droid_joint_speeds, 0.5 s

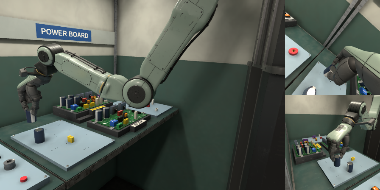R joints -5 23 91 -10 -78 15, 724 36 106, 1 0 -100, 98 -20 1, 11, tips 20 38 148, 20 84 150, 8 52 79, -13 50 71. Torso joints 668. Camera 93 596 370, 27 -93 -24, -96 -29 4

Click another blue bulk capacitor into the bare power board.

[0.10, -0.20, 0.59, -0.33, -0.51, 0.41, 1.00, 0.000, 0.000, 0.000, 0.000, 0.000, 0.000, 0.000, 0.003, -0.005, 0.000, 0.005, -0.006, 0.000]
